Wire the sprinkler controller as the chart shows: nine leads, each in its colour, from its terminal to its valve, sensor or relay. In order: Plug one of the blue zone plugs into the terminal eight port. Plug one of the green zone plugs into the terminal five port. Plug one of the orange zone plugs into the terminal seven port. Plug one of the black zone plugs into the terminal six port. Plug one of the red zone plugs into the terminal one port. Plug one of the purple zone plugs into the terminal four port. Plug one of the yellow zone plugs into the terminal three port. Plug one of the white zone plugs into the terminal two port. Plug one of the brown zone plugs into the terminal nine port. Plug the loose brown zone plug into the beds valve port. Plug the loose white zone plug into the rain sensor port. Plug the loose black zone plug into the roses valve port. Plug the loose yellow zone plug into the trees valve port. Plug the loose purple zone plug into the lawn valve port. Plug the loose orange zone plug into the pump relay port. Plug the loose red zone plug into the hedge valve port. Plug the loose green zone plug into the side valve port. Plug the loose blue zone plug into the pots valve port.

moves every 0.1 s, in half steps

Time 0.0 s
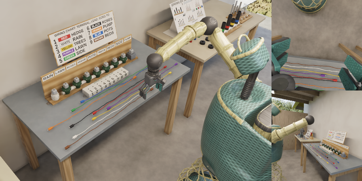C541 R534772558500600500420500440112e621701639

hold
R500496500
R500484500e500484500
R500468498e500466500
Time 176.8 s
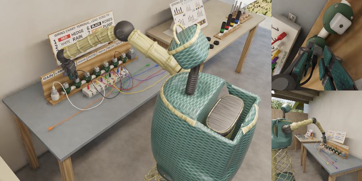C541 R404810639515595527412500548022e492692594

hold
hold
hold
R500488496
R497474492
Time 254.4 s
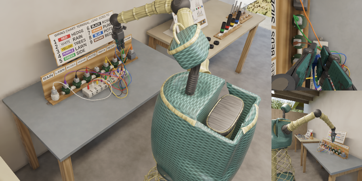C541 R482780696513599509555500416012e574673645

R392500467481502530500e482540518
R394508466481502532500
R396516466481504532500
R400530468481504532500
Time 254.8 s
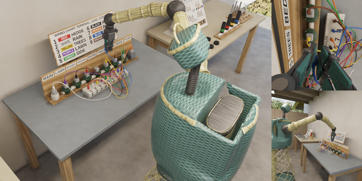C541 R460782689491599495553500415012e569682648

R406542469481504530500
R425554473484502526500
R444560479488502521500
R467558487493502513500
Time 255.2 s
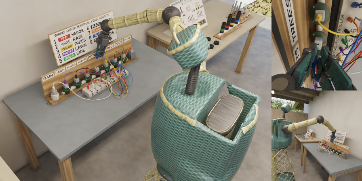C541 R445793684476596485552500415012e564693652

R485554493497502506500
R493540495
R498524496500500502500e501520508
R500510498e502510504
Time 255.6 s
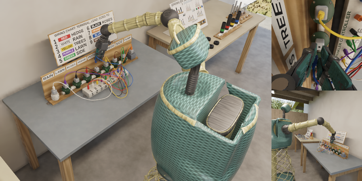C541 R444800684474595484552500414012e562698653

Re502504502
hold
hold
R500502498
R502508496
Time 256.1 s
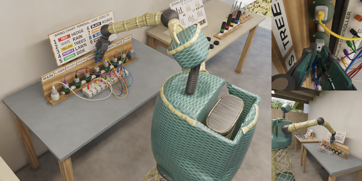C541 R444801684473595484552500414012e562699653

R501514492
R503520490
R503524492
R501524494
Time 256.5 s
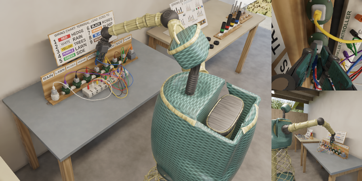C541 R444805682473595484552500414012e562700654

R501524494
R500522496
R500520498
R500520498
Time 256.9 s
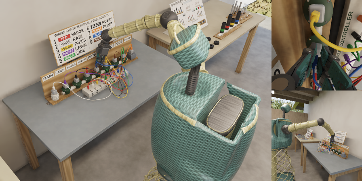C541 R445809682473595484552500414012e561702654

R500522498
R500526498
R498526498
R498520498
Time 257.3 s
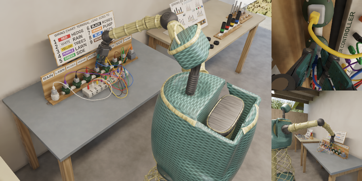C541 R445811682472595484552501414012e562703655

hold
hold
R500512498
R500506498
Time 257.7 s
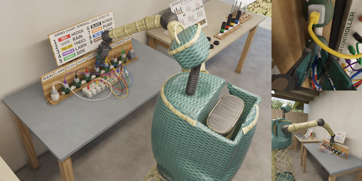C541 R445811682472595484552501414012e562703655

R498500498
R498498496500500498510
R498496496500500498500
hold
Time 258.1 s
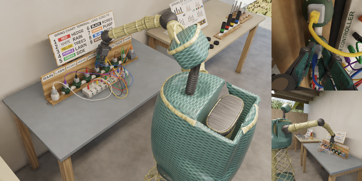C541 R445811682474595484552500414022e561703654

hold
hold
hold
hold
R504488502
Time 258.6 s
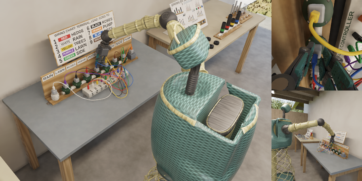C541 R445810682474595484552500414022e561702654

R509472505
R517448508
R523430512500500500503e538470500
R530410515e546464499
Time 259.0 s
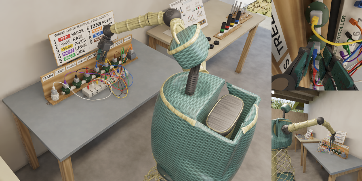C541 R449798684473595484551500414025e566698654

R532400515500500500508e548458495
R537406504502500498500e547452491
R541420484502500496510e547452489
R546442457503498494500e549450487
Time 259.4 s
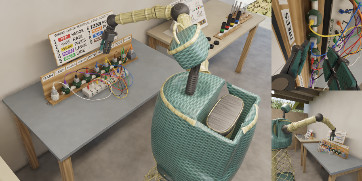C541 R456781684474595485551500414041e577688653

R552462437505500491512e551448483
R558476420505500489500
R561486407505500489512
R563490403505500487500
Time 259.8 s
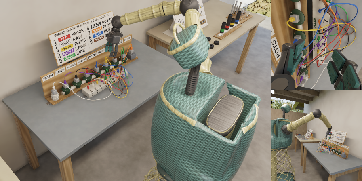C541 R469775666480598490551501414065e588676648

R563490403505500487512e540450474
R563490403505498487500e537454472
R563490405505498487513e531452469
R563490405505500487500e527450465
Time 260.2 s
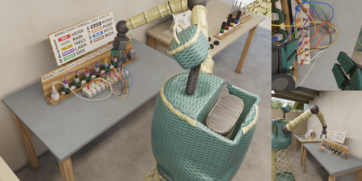C541 R481773648487599493552501414087e597665642

R563490403505500487513e524450463
R562490401505500487500e520452462
R563490405505500487510e516452462
R556492414505500489500e513458465
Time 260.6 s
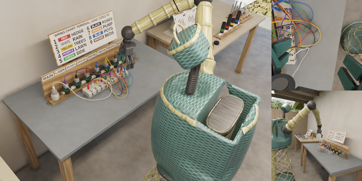C541 R496771626495600498551501414109e602654634

R547494427503500490504
R535496446501500492500
R523498466
R511500485500500496500
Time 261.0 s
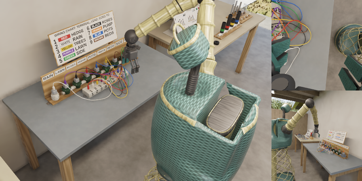C541 R502770616499600500551501414112e604648628

hold
hold
R500500498
hold
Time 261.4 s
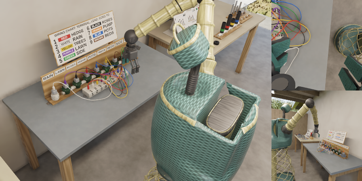C541 R503770616500600500551500414112e603648628

hold
hold
hold
hold
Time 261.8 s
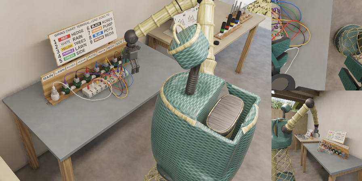C541 R503770616500600500551500414112e603648628

hold
hold
hold
hold
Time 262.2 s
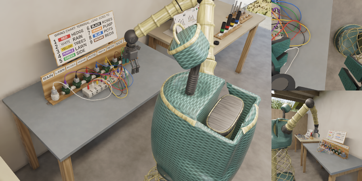C541 R503770616500600500551500414112e603648628

done
